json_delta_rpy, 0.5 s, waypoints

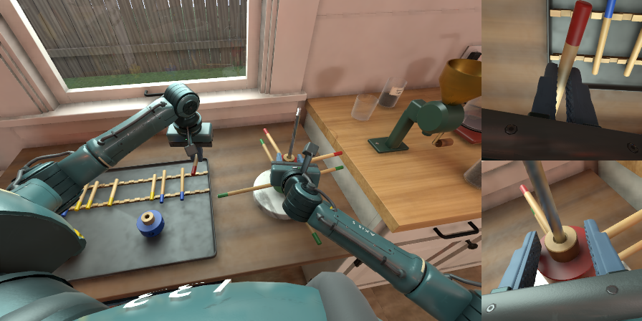R 570 60 173, 90 26 -34, 27 -96 -1, 46. L 501 320 151, 14 6 -99, -34 94 1, 11. Base. Head 21 45. Camera 105 29 611, 66 25 -71, 36 -93 0

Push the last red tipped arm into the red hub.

{"right": {"position": {"x": 0.6, "y": -0.3, "z": 0.1}, "rotation": {"roll": -0.1, "pitch": 0.0, "yaw": 24.3}}, "left": {"position": {"x": -13.0, "y": -41.2, "z": 33.6}, "rotation": {"roll": 0.1, "pitch": 0.7, "yaw": -26.3}, "grip": 0.00}, "base": {"forward": -0.1, "left": 0.0, "turn_left": 0.0}, "head": {"pan": -0.1, "tilt": 0.0}}
